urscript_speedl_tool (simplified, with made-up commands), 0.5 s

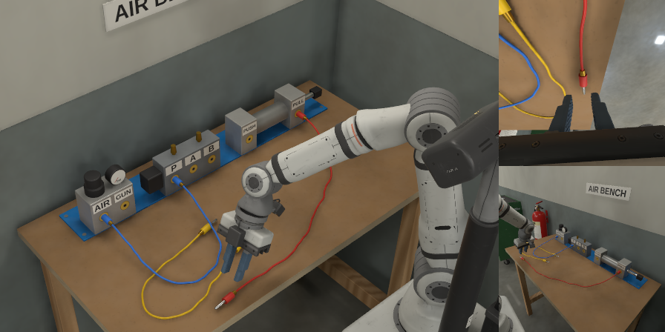R -27 1238 1117, -28 91 -32, 76 0 -65, 26. Base. Camera 1314, 0 64 77, 100 -1 0

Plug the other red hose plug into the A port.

speedl(in_tool([-0.005, 0.006, 0.030, 0.00, 0.00, -0.01]), a=5)
rq_move(195)
set_base([0.000, 0.000, 0.000])
